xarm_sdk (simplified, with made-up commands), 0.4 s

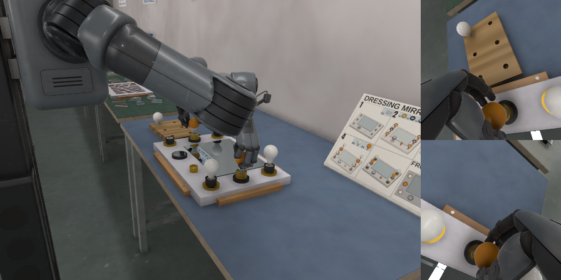R 499 -117 105, -1 41 -91, -15 -90 -41, 36, tips 16 16 124, 26 70 125, 6 68 125, -14 43 57. L 499 260 109, 9 -41 -91, 35 -84 41, 53, tips 17 -12 124, 27 -81 124, 6 -82 125, -13 -40 67. Base. Camera 20 -869 507, 41 84 -36, 90 -44 1
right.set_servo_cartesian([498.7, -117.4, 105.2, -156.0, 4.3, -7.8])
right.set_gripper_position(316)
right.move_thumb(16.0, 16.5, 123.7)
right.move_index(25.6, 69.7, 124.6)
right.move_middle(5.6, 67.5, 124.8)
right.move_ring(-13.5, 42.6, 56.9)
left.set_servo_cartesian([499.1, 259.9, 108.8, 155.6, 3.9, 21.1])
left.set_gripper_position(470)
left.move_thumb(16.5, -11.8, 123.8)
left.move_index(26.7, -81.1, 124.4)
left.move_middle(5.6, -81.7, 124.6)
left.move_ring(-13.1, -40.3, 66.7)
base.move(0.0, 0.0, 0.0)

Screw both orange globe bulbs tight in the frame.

right.set_servo_cartesian([498.2, -116.8, 105.0, -156.2, 4.5, -7.9])
right.set_gripper_position(185)
right.move_thumb(18.0, 28.4, 121.7)
right.move_index(25.6, 63.7, 123.6)
right.move_middle(5.6, 61.5, 122.8)
right.move_ring(-13.3, 41.8, 57.4)
left.set_servo_cartesian([499.5, 259.9, 108.5, 155.6, 4.0, 20.9])
left.set_gripper_position(407)
left.move_thumb(16.5, -16.8, 123.8)
left.move_index(26.7, -76.1, 124.4)
left.move_middle(5.6, -76.7, 124.6)
left.move_ring(-13.2, -40.4, 66.2)
